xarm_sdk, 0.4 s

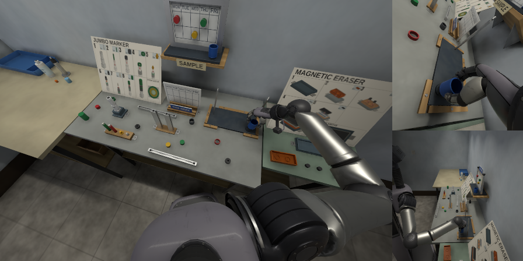R 415 -366 877, 0 0 -100, 85 53 0, 32, tips 13 16 104, 20 61 105, 5 61 105, -9 36 48. Base. Head -12 59. Camera 116 -16 1409, 51 -10 -86, -20 -98 0
arm.set_servo_cartesian([414.6, -366.5, 876.7, 179.9, 0.1, 121.9])
arm.set_gripper_position(339)
arm.move_thumb(12.9, 15.9, 104.2)
arm.move_index(20.1, 60.5, 105.1)
arm.move_middle(5.1, 60.9, 105.1)
arm.move_ring(-8.6, 35.8, 48.3)
base.move(0.0, 0.0, 0.0)
head.move(-11.8, 58.9)

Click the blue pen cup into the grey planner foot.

arm.set_servo_cartesian([420.5, -365.1, 852.9, 179.9, 0.1, 121.8])
arm.set_gripper_position(181)
arm.move_thumb(13.1, 23.1, 103.2)
arm.move_index(19.6, 57.2, 104.4)
arm.move_middle(5.1, 57.2, 104.1)
arm.move_ring(-8.6, 35.8, 48.2)
base.move(0.0, 0.1, 0.0)
